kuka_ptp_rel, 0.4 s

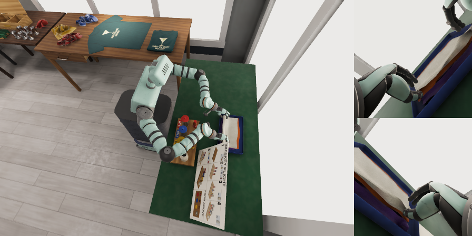R joints 98 73 -80 108 52 -70 104, 692 -231 52, 37 -3 -93, 93 -7 37, 20, tips 13 23 105, 18 56 105, 3 55 105. L joints 95 30 -64 91 49 -95 105, 680 -37 52, 39 -3 -92, -91 8 -40, 20, tips 13 -23 105, 18 -56 105, 3 -56 105. Torso joints 89. Base. Camera 524 -680 1129, -16 46 -87, 97 22 -6

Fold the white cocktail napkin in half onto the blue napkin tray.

R: PTP_REL {A1 1.01, A2 0.61, A3 -0.21, A4 0.70, A5 4.65, A6 -0.96, A7 -1.63}
R: GRIP(20.3)
L: PTP_REL {A1 0.64, A2 0.14, A3 0.25, A4 0.77, A5 3.94, A6 -2.43, A7 0.94}
SET_torso({t1 1.2})
